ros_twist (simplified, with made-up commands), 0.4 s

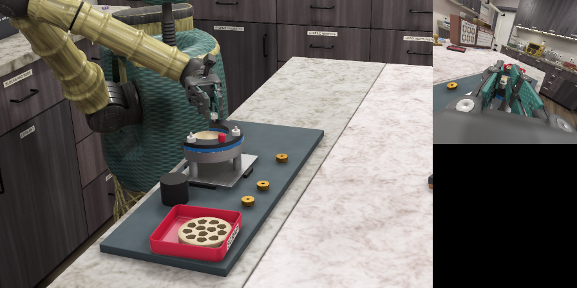R 677 -80 1161, 99 -15 -1, -15 -99 0, 16. Camera 2058 -535 1700, -87 29 -40, 34 94 -5

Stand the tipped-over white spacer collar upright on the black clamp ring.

twist: {linear: {x: 0.002, y: -0.001, z: -0.014}, angular: {x: 0.00, y: 0.00, z: 0.00}}
gripper: {position: 0.000}
